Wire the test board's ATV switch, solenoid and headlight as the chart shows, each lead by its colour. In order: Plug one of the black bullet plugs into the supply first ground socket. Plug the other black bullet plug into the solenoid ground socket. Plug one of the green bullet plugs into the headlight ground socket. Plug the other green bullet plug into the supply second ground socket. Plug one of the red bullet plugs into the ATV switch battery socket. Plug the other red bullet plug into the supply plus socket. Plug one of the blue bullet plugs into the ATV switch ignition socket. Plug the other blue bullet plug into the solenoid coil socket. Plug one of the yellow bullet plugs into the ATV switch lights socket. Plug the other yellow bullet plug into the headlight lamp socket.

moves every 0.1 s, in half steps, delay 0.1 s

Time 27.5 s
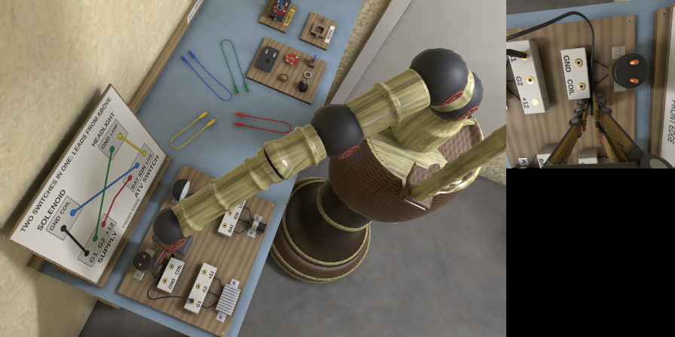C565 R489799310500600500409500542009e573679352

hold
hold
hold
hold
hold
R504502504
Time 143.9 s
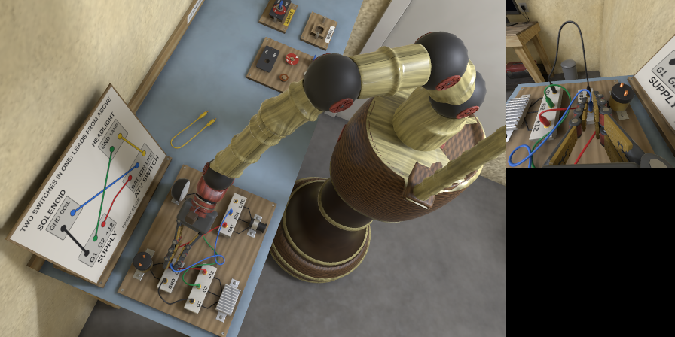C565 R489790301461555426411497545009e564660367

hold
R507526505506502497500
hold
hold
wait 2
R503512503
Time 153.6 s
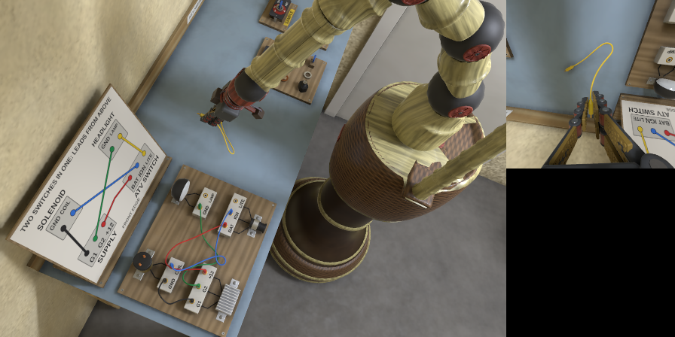C565 R509768403468593519483514402009e585614393

R531490448536408497500
R529492446538408497500
R532496446538410497500
R534500445541410500500
R532502443544410500500
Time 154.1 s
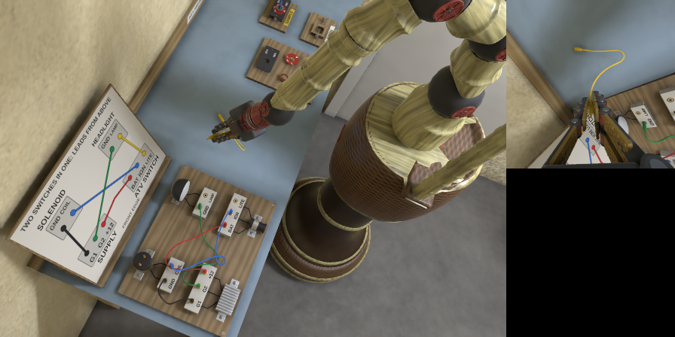C565 R516767389454587519556544430009e596614385

R534504442547412501500e517512465
R529504440550414501500e506508462
R529508440552416501500e499512457
R529510440554420502500
R529510440558422504500
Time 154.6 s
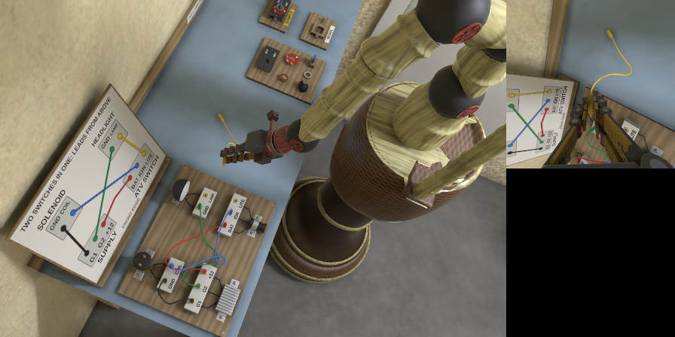C565 R523769374441579516581558509009e601616377

R528514442561424504500
R527522443566426504500
R522526442569430504500
R517536444571438506500
R512542448569448507500
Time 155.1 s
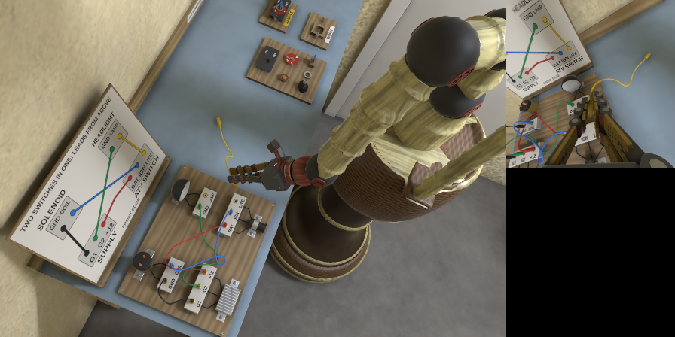C565 R529774358429568517550531581009e598624361

R507542464555464507500
R502536476539478505500
R500522489522490504500
R500512497511496503500
R503502500
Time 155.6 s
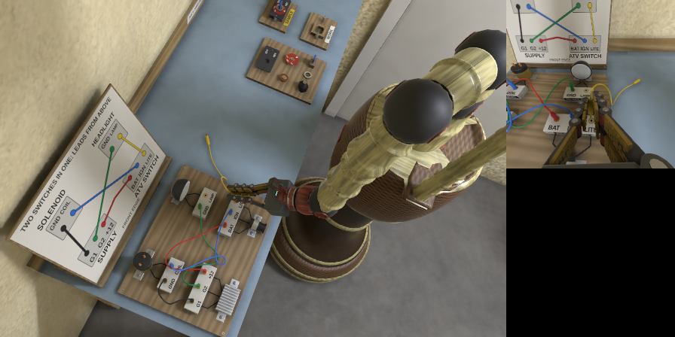C565 R529784351422557524528498596009e593640343

hold
hold
hold
hold
hold
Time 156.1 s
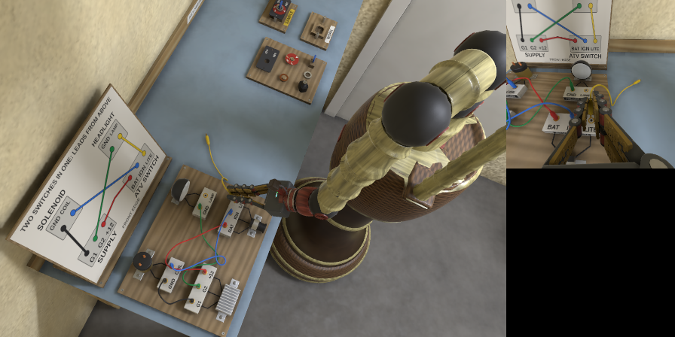C565 R529784350422557524528498596009e593641342

hold
hold
hold
R503506503
R501514504
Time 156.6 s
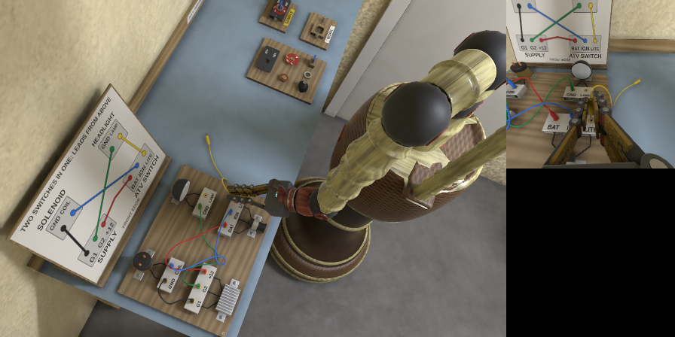C565 R529784350422557524528498596009e593641342

R501516504
R501512501
R504510502
R506510500
R508504500
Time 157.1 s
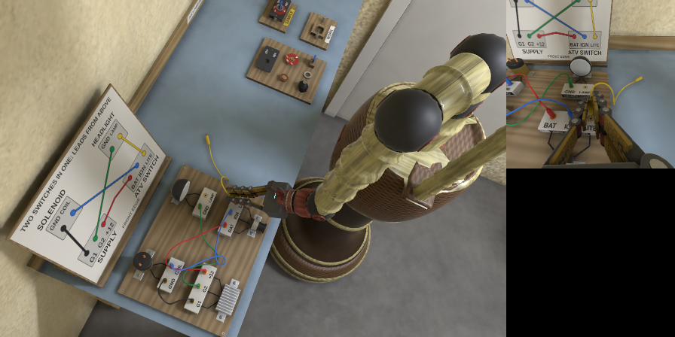C565 R529789351421557524528498596009e591645340

R513502499
R517500498
R523498495
R529498496
R530500494
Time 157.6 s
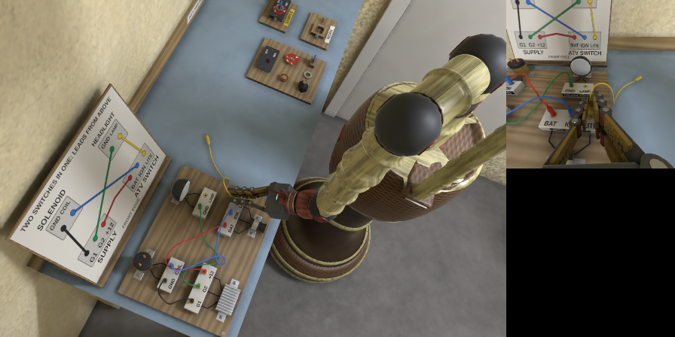C565 R530789350421555525529498596009e592646339

R526502495
R514506498
R507512502
R506518503
R506522503
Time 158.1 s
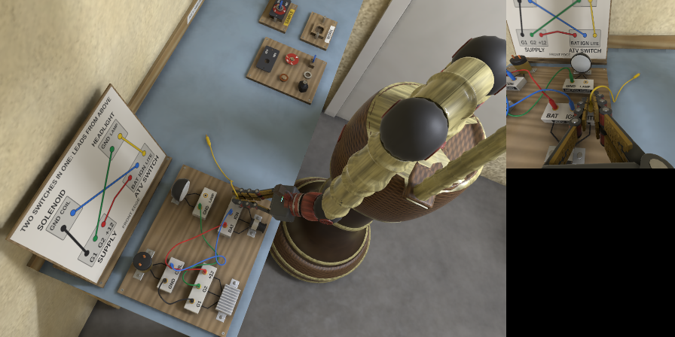C565 R534790349421556524528498596009e594646337

R507522502
R507522502
R507522502500498494500
hold
hold
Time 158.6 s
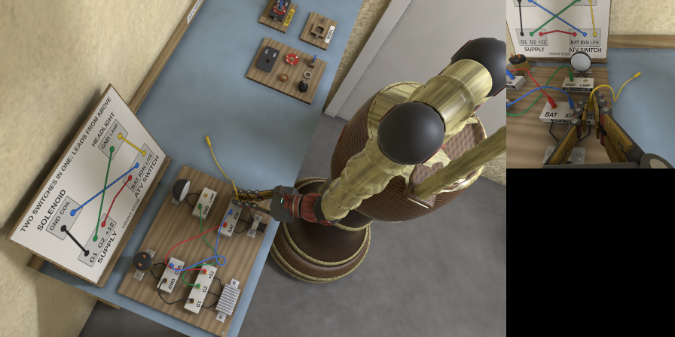C565 R534791349420555525528498596009e593649336

hold
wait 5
R504506502
R501500501500500494512
R501498501
hold
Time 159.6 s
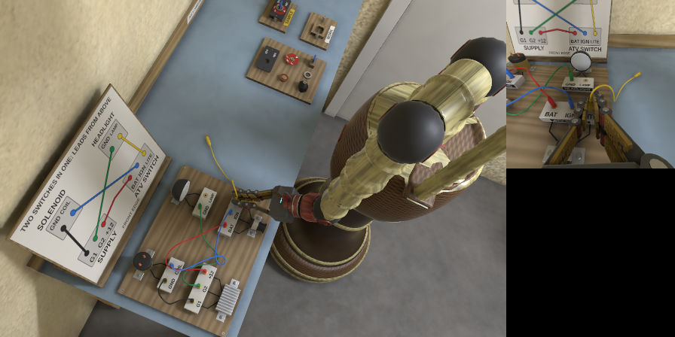C565 R533791349421556525528497596009e593648336

hold
hold
hold
R506496503
R518486499
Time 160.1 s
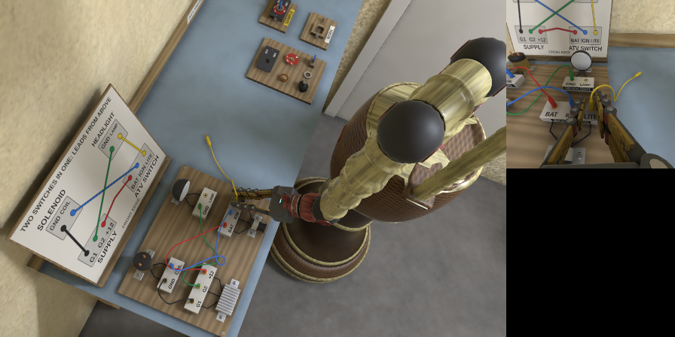C565 R533791349421557525528497596020e593648337

R534470493
R556448484
R573432479499500499500
R577416478497500494500
R574404481495500488500
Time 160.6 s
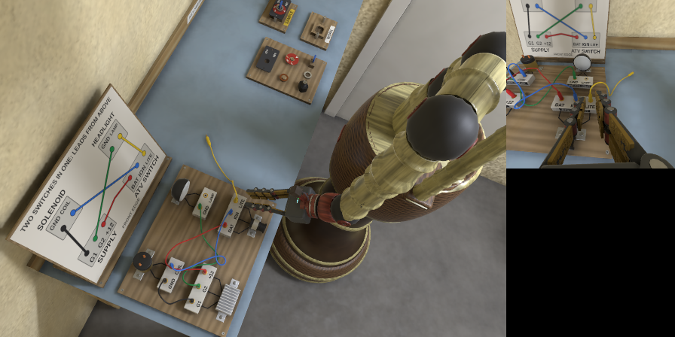C565 R545781346422558524528498596021e603639335

R563390483492502480500
R551384491487506471500
R527396508469522463500
R503420530449540460500
R475452544441558468500
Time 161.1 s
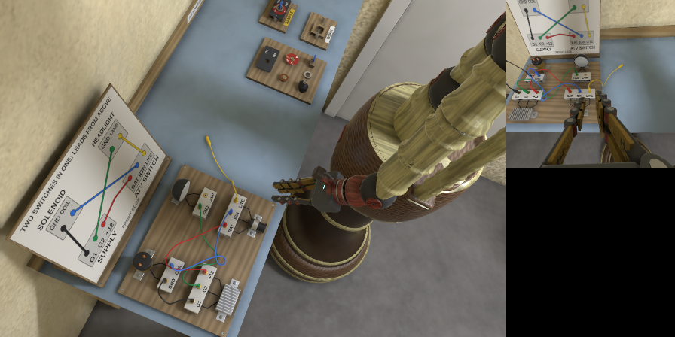C565 R558756344439577519537506593021e622607353

R458478549440572476500
R453496549448582485500
R454498548454586491500
R461498549461588495500
R462494551463590498500
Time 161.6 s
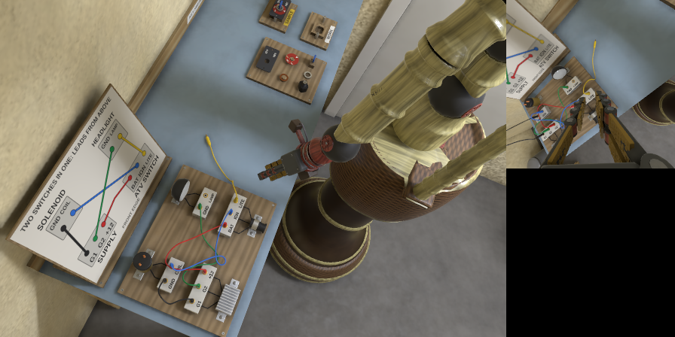C565 R547752357462592509586532541021e619597373

R462494551466592501500
R461496549469592501500
R461496546471592504500
R463498545473594503500
R463496545474594505500
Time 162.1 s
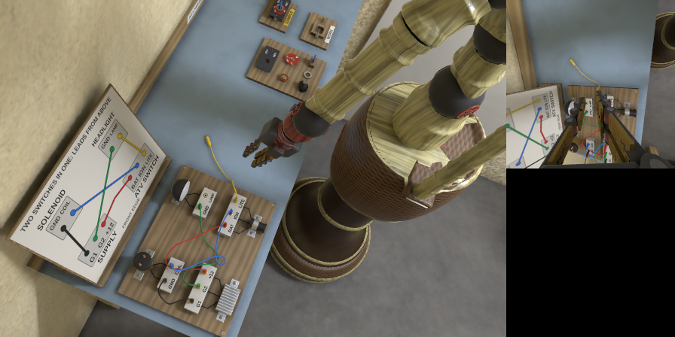C565 R536752370469595510581532450021e611598380

R464498547476594506500
R464502547476592506500
R465506548476592506500
R464512547476594506500e453522516
R463520545477594505500e447528516
